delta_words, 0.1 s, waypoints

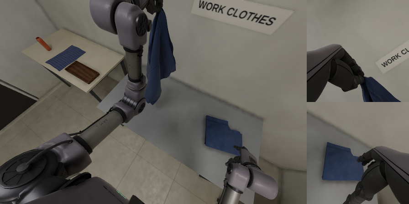R 453 662 -11, 0 100 0, 72 0 69, 96, tips 15 -12 123, 26 105 124, 5 106 125, -16 106 122, -40 102 103. L 20 174 487, 40 64 65, -34 77 -55, 0, tips 14 -38 123, 21 -50 126, 5 -49 125, -11 -47 122, -28 -49 109. Base. Head 31 63. Camera 935, 0 89 45, 100 0 0

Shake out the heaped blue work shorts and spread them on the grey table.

R right 0t500500500i500500500m500500500r500500500l500500500 L up 1 tipaway 0t506465481i498524487m500512493r500500500l500500500 B499500500
